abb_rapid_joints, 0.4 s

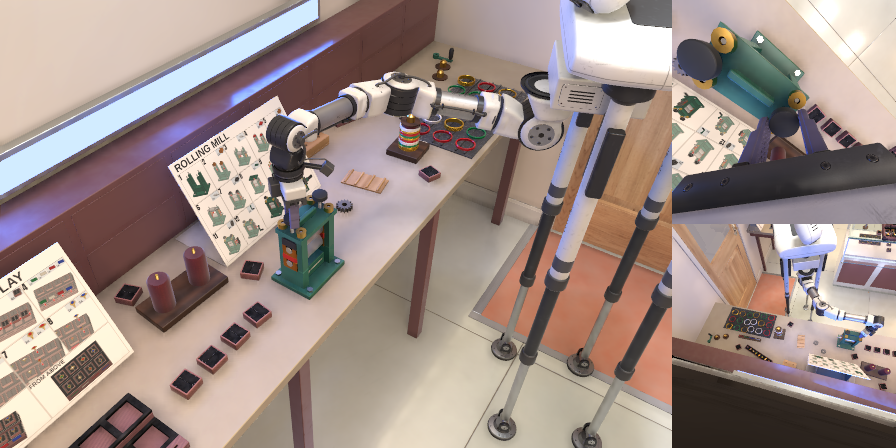R joints -4 100 -87 60 -82 98 -146, 773 366 227, 0 0 -100, -52 86 0, 37. Torso joints 631. Base. Camera 440 1343 1110, 17 -73 -66, -97 -23 0
MoveAbsJ [-3.8,100.3,-87.0,60.2,-82.3,97.8,-146.3], vmax, fine, tool0;
g_MoveTo 36.7;
Set_torso [630.6];
Set_base [0.0,0.0,0.0];

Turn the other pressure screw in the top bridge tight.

MoveAbsJ [-3.7,100.7,-87.6,60.3,-81.7,97.3,-127.9], vmax, fine, tool0;
g_MoveTo 33.2;
Set_base [0.0,-0.1,0.0];
